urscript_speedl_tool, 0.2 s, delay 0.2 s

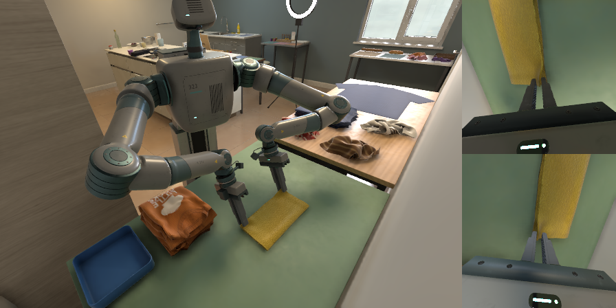R 19 667 511, 29 91 -30, 63 -42 -65, 14. L 200 667 681, 29 91 -31, -63 43 65, 14. Base. Camera 699, -2 57 82, 100 4 0

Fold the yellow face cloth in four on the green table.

speedl(in_tool([-0.001, -0.022, -0.027, 0.05, -0.03, 0.04]), a=5) # right
rq_move(222) # right
speedl(in_tool([-0.001, 0.016, -0.026, -0.04, 0.01, 0.01]), a=5) # left
rq_move(221) # left
set_base([0.000, 0.000, 0.00])
